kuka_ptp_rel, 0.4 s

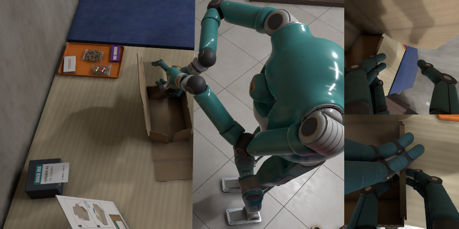R joints 59 63 -59 133 -149 82 -12, 464 -177 49, 60 4 -80, 8 -100 1, 12, tips 0 -15 145, 12 15 146, -12 14 146. L joints 46 -14 -23 98 9 -66 171, 516 -203 136, 57 -68 -46, 28 -36 89, 68, tips 0 43 146, 12 -41 147, -12 -42 147. Torso joints 450. Base. Camera 552 753 1171, -7 -58 -81, -100 5 4

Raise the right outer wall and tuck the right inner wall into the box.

R: PTP_REL {A1 -0.10, A2 -0.05, A3 -0.09, A4 0.03, A5 -0.14, A6 0.02, A7 0.05}
R: GRIP(8.5)
L: PTP_REL {A1 0.57, A2 -0.40, A3 0.29, A4 0.87, A5 -0.44, A6 -1.45, A7 0.05}
L: GRIP(83.7)
L: SET_index({index_x 0.0, index_y 1.7, index_z 0.3})
L: SET_middle({middle_x 0.0, middle_y 2.6, middle_z -0.2})
